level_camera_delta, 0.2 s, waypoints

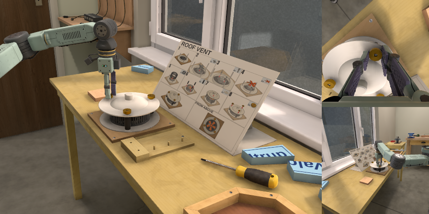R -196 467 1198, 0 100 0, 10 0 100, 28. Base. Camera 568, 0 40 92, 100 -1 0

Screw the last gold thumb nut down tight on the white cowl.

R500500501500500500488 B500500500
